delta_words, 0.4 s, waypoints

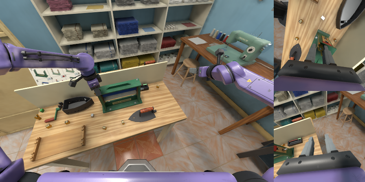R 348 380 477, -9 57 82, 99 0 11, 38. L -240 473 385, 0 100 0, -52 0 85, 26. Base. Head 0 50. Camera 704, 0 77 64, 100 0 0

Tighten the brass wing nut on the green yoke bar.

R left 1 L left 3 down 6 away 4 tipaway 0 open 1 B500500500
